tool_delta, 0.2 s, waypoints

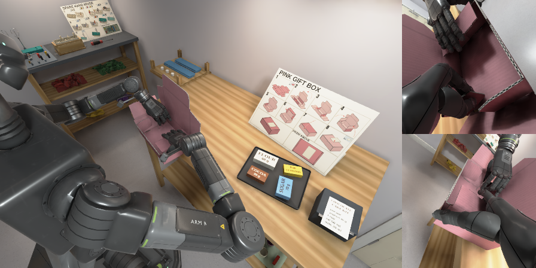R -112 672 539, -8 99 14, -54 -16 82, 93, tips 84 38 105, 27 143 97, 0 147 109, -18 145 97, -40 123 85. L -210 671 729, 17 97 17, -73 1 68, 0, tips 15 -38 123, 20 -51 126, 4 -49 123, -12 -46 120, -27 -87 110. Base. Camera 1530, 0 72 70, 100 0 0

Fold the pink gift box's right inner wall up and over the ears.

R490499499502501498501t499501500i500500500m497505495r500500500 L505501512499504500501t505470485i499520491m500505497r500501499l499499499 B500500499
